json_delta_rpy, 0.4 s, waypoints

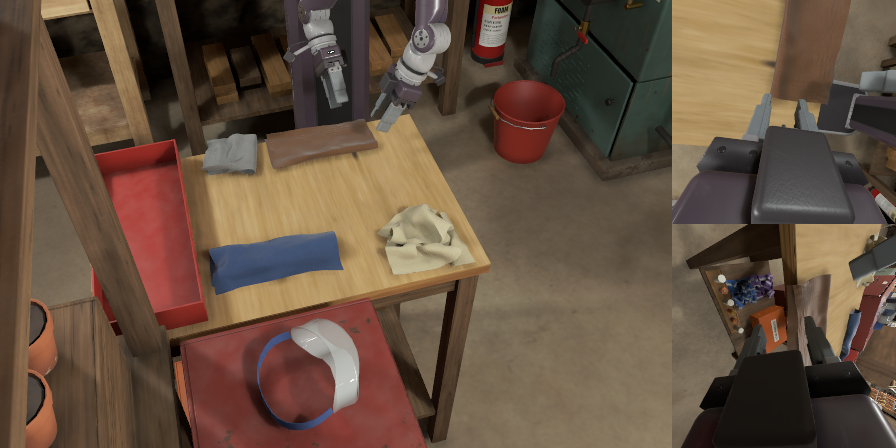R 339 -90 828, 72 7 -69, 68 9 72, 56. L 487 -27 868, -3 -46 -89, -100 1 4, 35. Base. Camera 1671 -406 1874, -66 15 -74, 25 97 -3

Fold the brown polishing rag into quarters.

{"right": {"position": {"x": 26.4, "y": 30.7, "z": -21.4}, "rotation": {"roll": 0.8, "pitch": -8.6, "yaw": 1.4}, "grip": 0.63}, "left": {"position": {"x": 8.2, "y": -13.4, "z": -22.0}, "rotation": {"roll": -8.0, "pitch": 0.0, "yaw": 0.4}}}
